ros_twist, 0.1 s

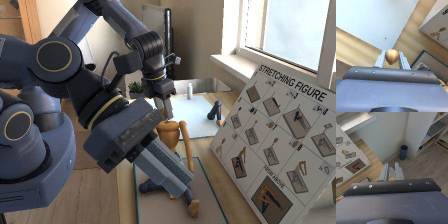R 393 -568 229, 65 -45 -61, -58 -82 -1, 17. L 474 -35 106, 23 10 -97, 41 -91 0, 36. Base. Camera 317 -891 462, 18 91 -38, 98 -20 -2

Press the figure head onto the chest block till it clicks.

right_twist: {linear: {x: 0.000, y: 0.000, z: 0.000}, angular: {x: 0.00, y: 0.00, z: 0.00}}
right_gripper: {position: 0.017}
left_twist: {linear: {x: -0.063, y: -0.087, z: 0.061}, angular: {x: 0.17, y: -0.50, z: -0.44}}
left_gripper: {position: 0.028}
cmd_vel: {linear: {x: 0.000, y: 0.000}, angular: {z: 0.00}}
